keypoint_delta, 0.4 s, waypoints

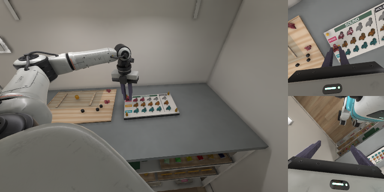R 321 103 -81, 0 100 0, -73 0 68, 128. L -95 409 488, 0 100 0, 98 0 -17, 23. Base. Head 43 39. Camera 486, 0 63 78, 100 0 0

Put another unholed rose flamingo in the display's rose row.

R500500500500500500500500500 L626503538476501500526501504 B500500500
